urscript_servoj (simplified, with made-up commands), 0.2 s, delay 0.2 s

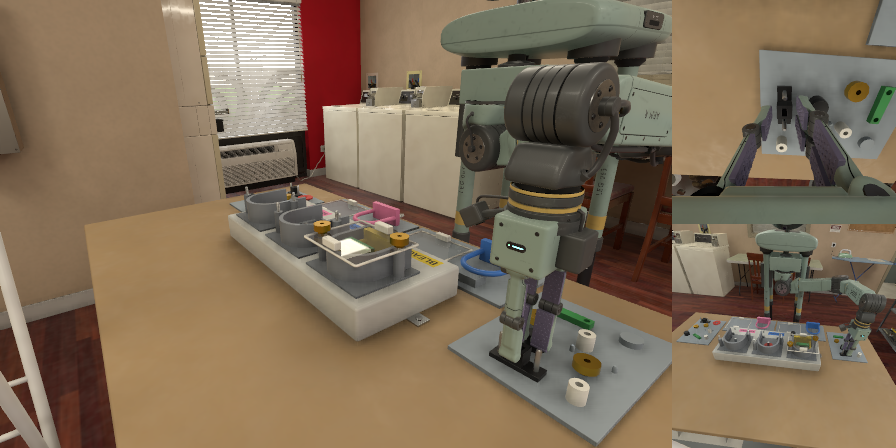R joints -76 102 85 80 79 97 86, 700 341 40, 0 0 -100, -100 0 0, 30. Torso joints 588. Base. Camera 1073 500 309, -56 -75 -34, -79 61 -3
servoj([-1.3344, 1.7758, 1.4843, 1.3896, 1.3785, 1.6925, 1.4944])
rq_move(190)
set_torso([0.588])
set_base([0.000, 0.000, 0.0000])

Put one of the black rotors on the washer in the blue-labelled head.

servoj([-1.3382, 1.7626, 1.4951, 1.4038, 1.3895, 1.6780, 1.4889])
rq_move(231)
set_base([0.000, 0.000, -0.0001])
